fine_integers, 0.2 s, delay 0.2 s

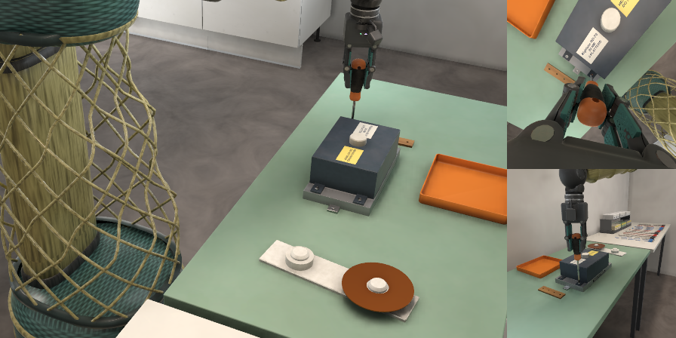R 736 95 1008, 1 0 -100, -93 -36 -1, 31. Camera 1088 -1362 1701, -32 78 -54, 92 40 3
73616,9541,100848,-25820,17784,-44,3062

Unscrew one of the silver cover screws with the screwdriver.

73547,9425,100632,-30751,6079,7,2119
